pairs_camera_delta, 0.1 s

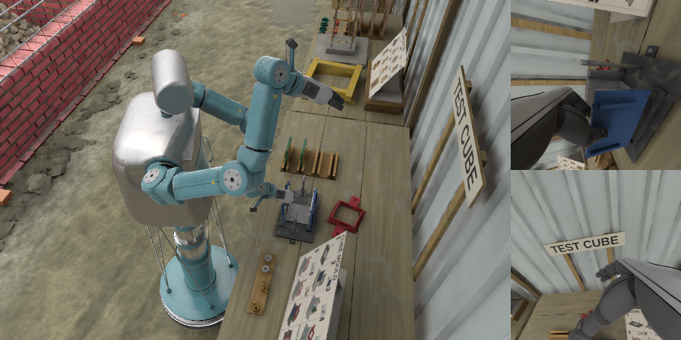R 186 -214 1093, 26 -9 96, 85 49 -18, 96, tips 15 -12 123, 21 106 124, 4 106 125. L 133 115 1658, 18 6 98, -97 -17 19, 0, tips 16 -36 124, 16 -56 125, 7 -45 63. Base. Camera 1421, -2 -68 -73

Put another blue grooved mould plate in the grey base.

R: position x=-1 y=+0 z=+0 | L: position x=-1 y=-1 z=-3 rotation rx=+0.0 ry=+0.1 rz=+0.0 thumb thumb_x=+1 thumb_y=-29 thumb_z=-14 index index_x=+6 index_y=+30 index_z=-16 middle middle_x=+0 middle_y=+1 middle_z=+0 | base forward=+0 left=+0 turn_left=+0.0
